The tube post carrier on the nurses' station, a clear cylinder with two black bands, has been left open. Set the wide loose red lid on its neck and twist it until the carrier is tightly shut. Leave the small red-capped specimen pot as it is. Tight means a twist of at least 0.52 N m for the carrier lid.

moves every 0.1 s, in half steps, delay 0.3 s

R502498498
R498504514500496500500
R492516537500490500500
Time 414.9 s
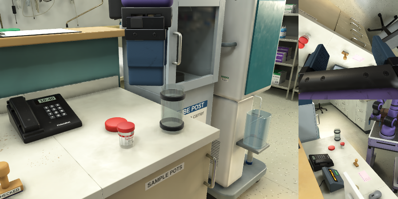C521 R499519329500600501489500401094e573417277

R486526560498482500500
R481532578500476500500
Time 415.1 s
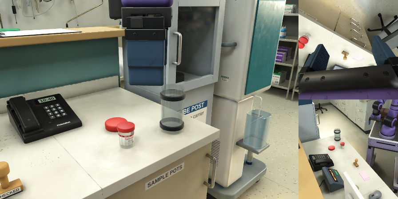C521 R499519330500600501489500401094e573417277

R479536590500474500500
R478536594500474500500
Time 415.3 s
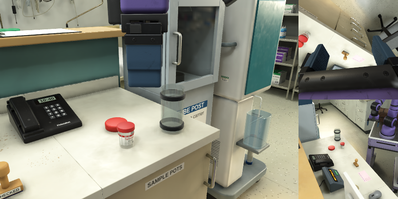C521 R497521335500600500494500400094e569417280

R478534594500474500500
R479532592502474500500
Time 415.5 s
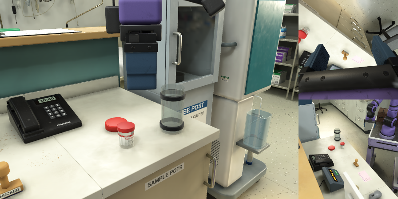C521 R495525344500600500504500400094e562416286

R478532594502474500500
R478532594502474502500
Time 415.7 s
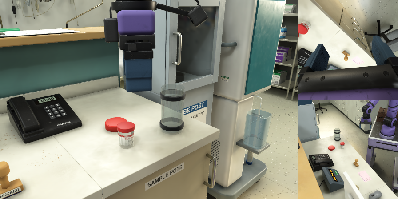C521 R493528352500600499511499401094e553417293

R478534594500474502500
R479534592500474500500
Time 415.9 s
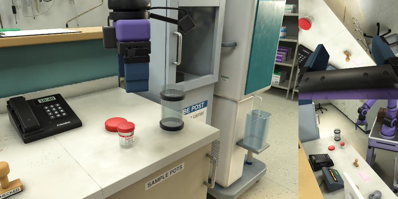C521 R490533365500600500524500403094e545419301

R477534591502474500500
R477532589502474500500
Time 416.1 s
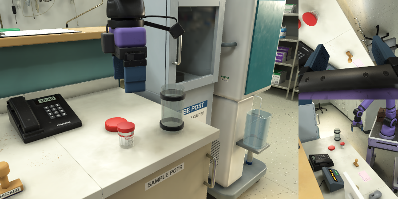C521 R487537375500600500533500406094e539422308

R479534592502474500500
R479536592500474502500
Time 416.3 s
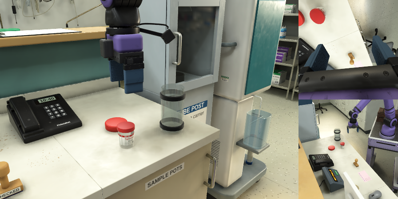C521 R485541386500600499542499409094e533425317

R477538589500474502500
R477540587502474500500
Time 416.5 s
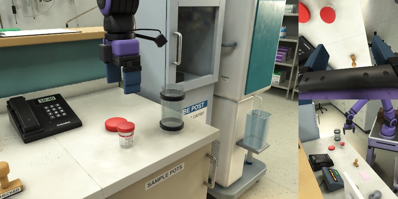C521 R482544396501600500551499414094e528430325

R478542585502474500500
R479546588502472500500
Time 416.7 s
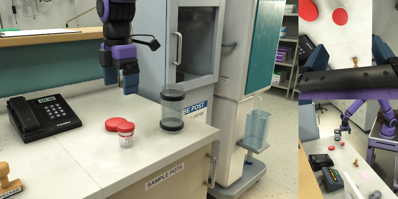C521 R480549406500600499560499420094e524435334

R480552584500472502500
R479558578500474502500
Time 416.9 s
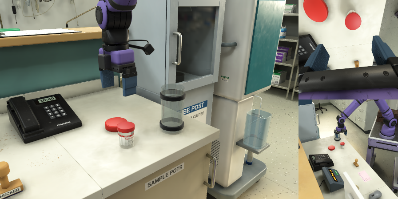C521 R477554416500600500567499426094e521441342

R483562568502476500500
R487568557502476500500
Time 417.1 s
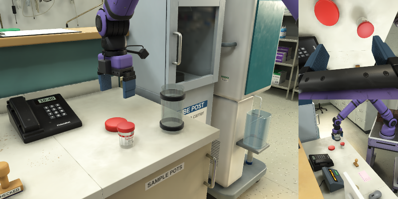C521 R475559426500600500575499434094e519448350

R490564537502480502500
R495552517502484502500
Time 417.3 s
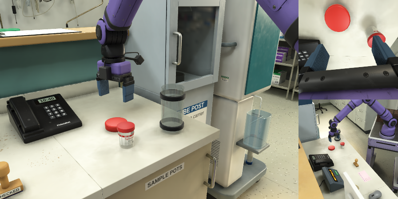C521 R472566434500600499581499441094e517456359

R499530504502490500500
R500510500
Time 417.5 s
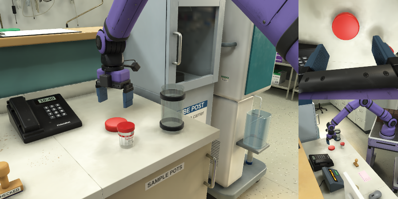C521 R471574440500600499586499449094e516464365

R500498498500500500500
hold
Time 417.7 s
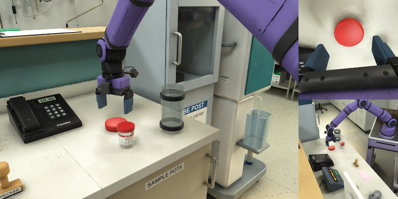C521 R471579442500600500588500453094e515469369

hold
R503512496
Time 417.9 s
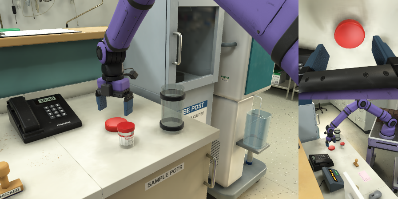C521 R470580442500600500589500454094e515470369

R505536493
R505550493
R503544494
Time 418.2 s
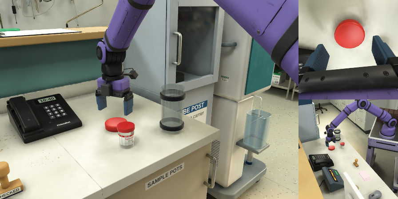C521 R470580442500600500589500454094e515470369

R501532496
R500522498
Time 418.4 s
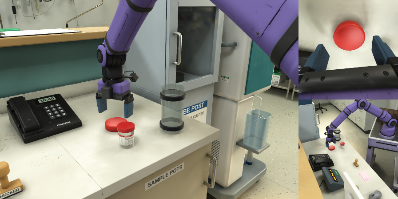C521 R471584441500600500589500454094e515471370

R502516498
R502510498
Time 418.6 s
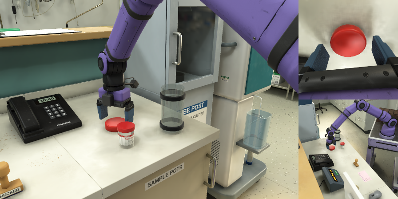C521 R471589441500600500589500454094e514474372

hold
hold
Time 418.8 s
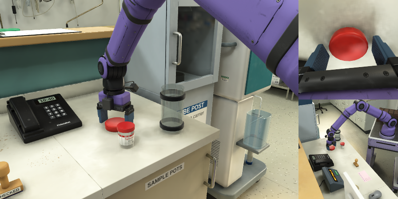C521 R471592441500600500589500454094e513476373

R502496498500500500460
R502498498500500500460
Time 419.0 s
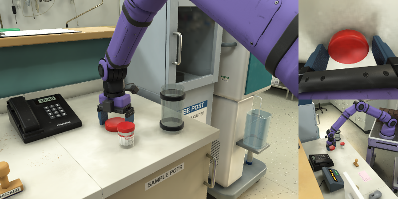C521 R471594441500600500589500454094e513477373

R502498498500500500460
R500498498500500500460
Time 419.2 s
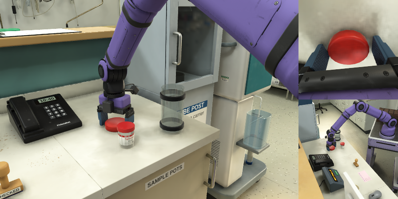C521 R471594441500600500589500454094e513477373

R500498498500500500490
R502498498500500500490
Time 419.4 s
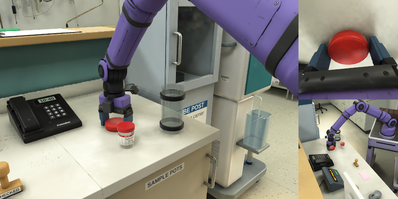C521 R471594441500600500589500454077e513477373

R502498498500500500490
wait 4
R503476496500498500500
R503450496500496500500
R506422499502494500500
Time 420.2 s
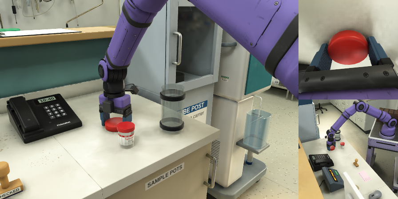C521 R471594441500600500589500454076e513477373

R511408498500492500500
R519398497500492500500
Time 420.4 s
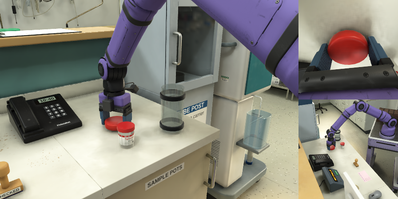C521 R471591441500600500589500454076e513476373

R527398496500492500500
R537404494500492500500
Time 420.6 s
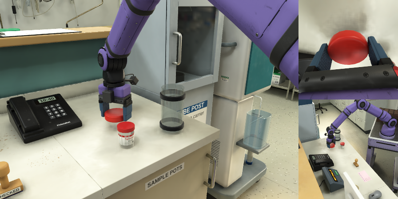C521 R472582441500600500590500457076e515472371

R548410492500492500500
R562422490500492500500e542448468
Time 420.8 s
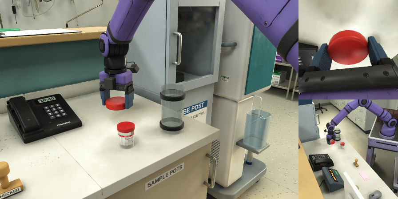C521 R474572441500600500591500460076e518465368

R577434490500492502500e546450469
R589454489498492500500e553458476
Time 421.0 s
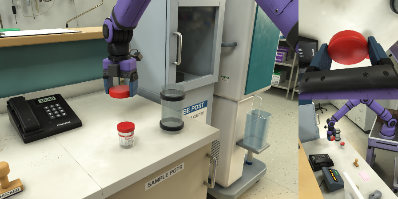C521 R478562440500600500593500462076e523459365

R593468487498492500500e554464481
R598482486500492500500
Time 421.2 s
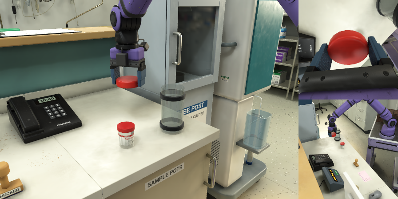C521 R485554439500600501594500465076e527453361

R598490486500492500500
R583500488500494500500
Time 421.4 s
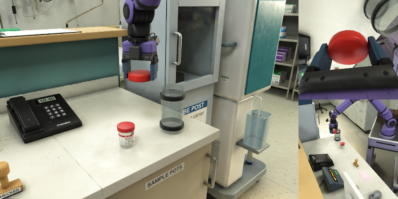C521 R495550438500600500595500468076e533448358

R564512490500496500500
R542518493500496500500
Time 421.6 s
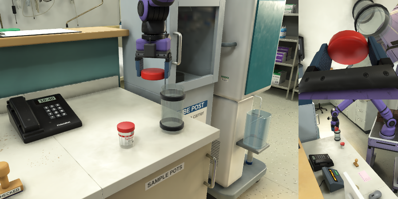C521 R506548437500600500596500471076e539444356

R525520494
R511512496500498500500
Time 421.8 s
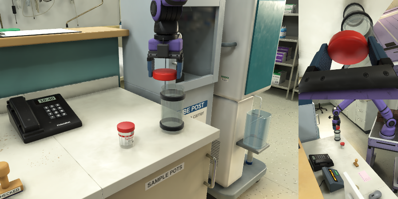C521 R512549436500600500596500473076e544442355

hold
hold
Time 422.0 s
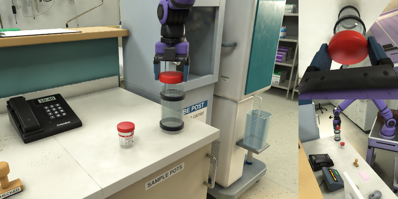C521 R517552435500600500597500475076e546442355

hold
hold
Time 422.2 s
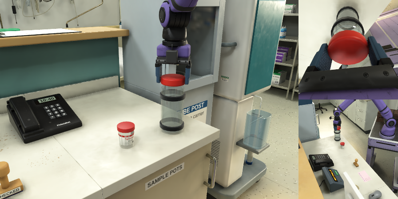C521 R518553435500600500597500475076e546442355

R503496496
R503494494
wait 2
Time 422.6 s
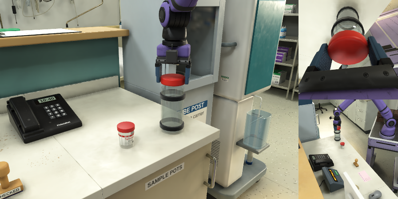C521 R518553435500600500597500475076e546442355

hold
R503502505
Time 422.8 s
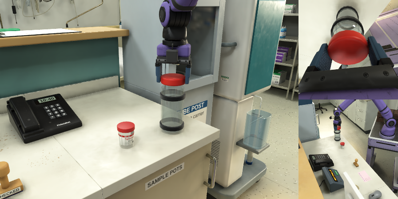C521 R518552435500600500597500475076e546442355

R503508509
R501510506
R502508500
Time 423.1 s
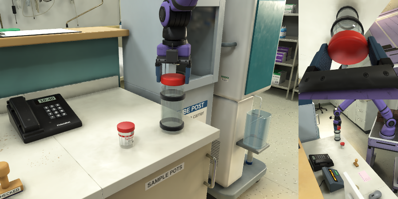C521 R518553435500600500597500475076e546442355

R503508496
R503506496
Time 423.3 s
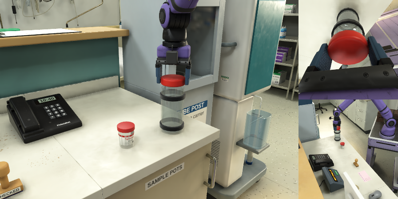C521 R518554436500600500597500475076e546443356

hold
hold
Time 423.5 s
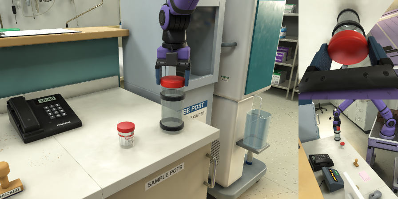C521 R518555437500600500597500475076e546444357

R502500498500500500511
hold
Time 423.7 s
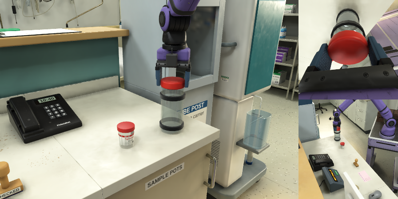C521 R518556436500600500597500475076e546444357

hold
hold
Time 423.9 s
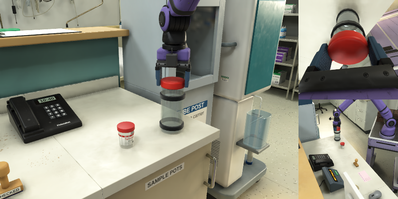C521 R518556436500600500597500475077e546444357

R501484496
R501464496
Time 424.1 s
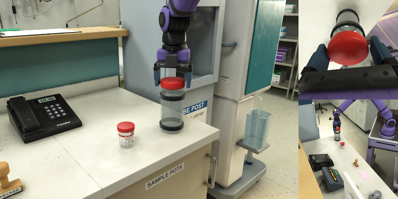C521 R518556437500600500597500475087e546444358

R502458498
R502474498
R502490498
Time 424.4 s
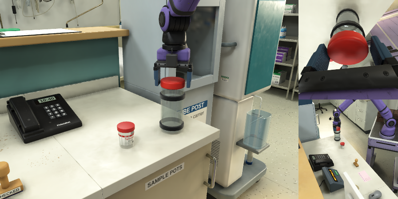C521 R518556437500600500597500475087e546444357

hold
R502496498500500500463
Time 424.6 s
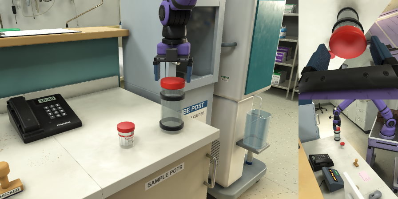C521 R518551436500600500597500475087e547442355

hold
hold
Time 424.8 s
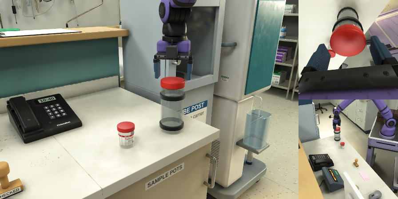C521 R518550437500600500597500475087e547442355

hold
R503500496
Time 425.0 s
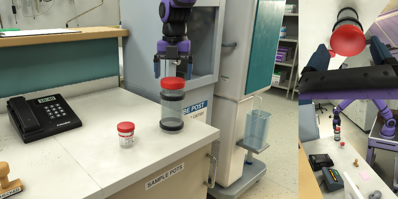C521 R518550437500600500597500475079e547442355

R503508496
R503516496
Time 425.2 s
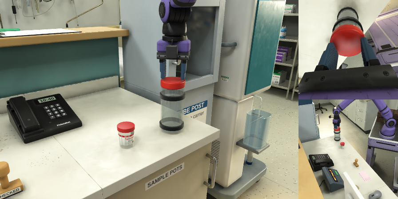C521 R518550437500600500597500475050e547442355

R500526498
R503536496500508500500
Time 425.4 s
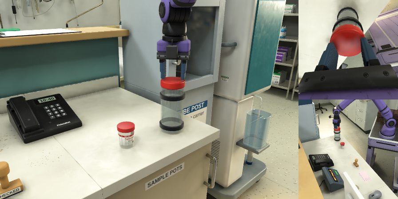C521 R518550436500600500597500475050e547442355

R503540496500546500500
R502540498498588500500
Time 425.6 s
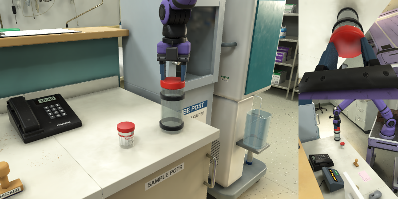C521 R518551437500600500597500475050e547442356

R500540498498610498500
R502540498500612498500
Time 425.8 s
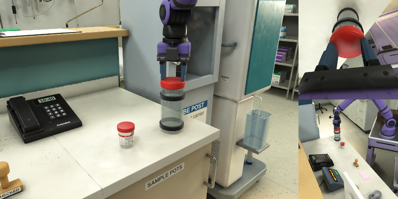C521 R518551436500600501596501473050e546442356

R502538498500612498500
R502538498498612498500
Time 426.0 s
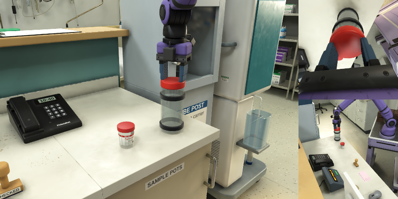C521 R518551436499600500583501445050e543442355

R502538500500614500500
R504538501500614498500
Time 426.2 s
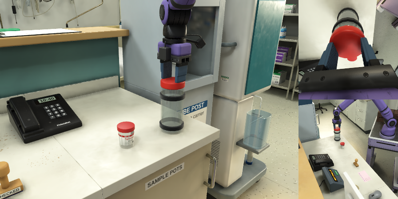C521 R518551436500600501562501422050e539442353

R504538501498614498500e443524503
R504536499500612498500e443526503
